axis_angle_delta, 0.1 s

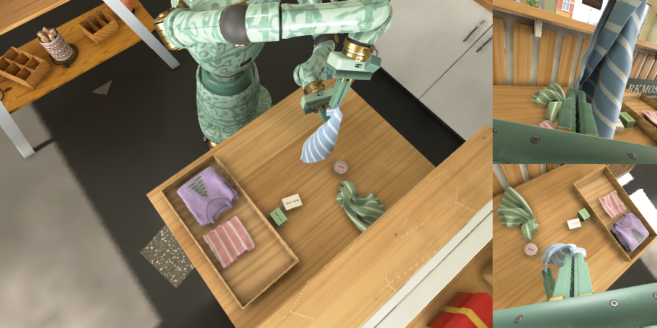R 628 -63 361, 29 -47 -83, -41 -85 33, 2. L 631 -18 182, 93 -36 -1, -36 -93 -2, 2. Base. Camera 813 -491 1011, -28 20 -94, 61 79 -1

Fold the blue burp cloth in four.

right position: -0.5 -0.2 0.0; rotation: -0.03 0.52 0.85 7.6; gripper: 0.1
left position: -0.4 0.7 0.4; rotation: 0.00 0.00 -1.00 6.3; gripper: 0.1
base: 0.0 0.0 0.0
